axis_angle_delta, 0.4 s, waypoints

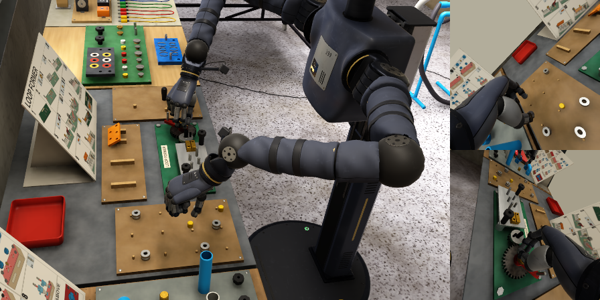R 485 -114 55, 0 2 -100, 56 83 1, 1, tips 27 48 117, 23 64 124, 6 65 124, -10 42 61, -21 40 54. L 555 335 111, 0 0 -100, -98 19 1, 19, tips 15 -23 124, 15 -71 126, 6 -44 74, -10 -41 66, -22 -39 60. Base. Camera 685 1108 890, -21 -77 -60, -97 21 8

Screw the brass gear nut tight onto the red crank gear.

right position: 0.1 -0.7 -0.3; rotation: -0.99 -0.06 -0.16 0.7; gripper: 5.1; thumb: -1.6 -3.8 0.7; index: 0.1 0.9 0.1; middle: 0.0 0.9 0.1; ring: 0.0 -0.1 0.5; little: 0.0 -0.2 0.5
left position: 0.0 -0.2 0.1; rotation: -0.01 -1.00 0.02 0.1; gripper: 1.9; thumb: 0.0 0.0 0.0; index: 0.0 0.0 0.0; middle: 0.0 0.0 0.0; ring: 0.0 0.0 0.0; little: 0.0 0.0 0.0
base: 0.0 0.0 -0.1
